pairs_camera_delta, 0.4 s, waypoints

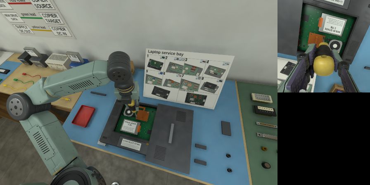R -30 58 572, 11 54 84, -99 2 12, 31. Base. Camera 1562, -12 -54 -83

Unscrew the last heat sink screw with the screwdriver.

position x=+2 y=+1 z=+3 rotation rx=-6.0 ry=-28.0 rz=-44.4 grip=-31 | base forward=+0 left=+0 turn_left=+0.0
